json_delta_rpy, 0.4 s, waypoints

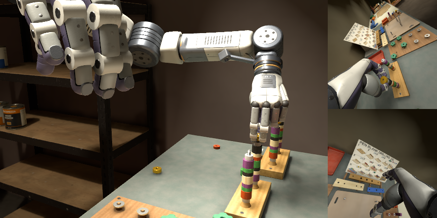R 633 53 356, 0 0 -100, 100 0 0, 96, tips 15 -12 123, 21 106 124, 4 106 125, -13 107 122, -28 104 102. L 537 541 153, 0 0 -100, -54 84 0, 17, tips 16 -31 124, 24 -63 126, 6 -63 125, -10 -41 57, -22 -41 52. Camera 870 -72 387, -70 67 -25, 69 72 0

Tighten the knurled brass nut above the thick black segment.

{"right": {"position": {"x": 0.5, "y": 0.1, "z": -0.2}, "rotation": {"roll": 0.0, "pitch": 0.1, "yaw": 0.0}}, "left": {"position": {"x": 0.3, "y": 0.0, "z": 0.9}, "rotation": {"roll": -0.3, "pitch": -0.1, "yaw": -24.6}, "grip": 0.02, "thumb": {"thumb_x": 0.0, "thumb_y": -12.3, "thumb_z": -3.6}, "index": {"index_x": -1.5, "index_y": 7.7, "index_z": -2.2}, "middle": {"middle_x": -0.2, "middle_y": 6.1, "middle_z": -2.4}, "ring": {"ring_x": -0.5, "ring_y": -1.4, "ring_z": -0.9}, "little": {"little_x": 0.4, "little_y": 0.0, "little_z": 0.0}}}
